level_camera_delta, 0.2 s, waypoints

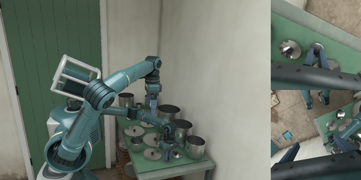R 79 311 737, 0 100 0, -10 0 100, 110. L 214 703 859, 0 100 -1, -90 0 -43, 16. Base. Camera 1536, 1 30 95, 100 -2 0

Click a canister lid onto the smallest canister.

R500500500 L500502501501500499484 B501499500
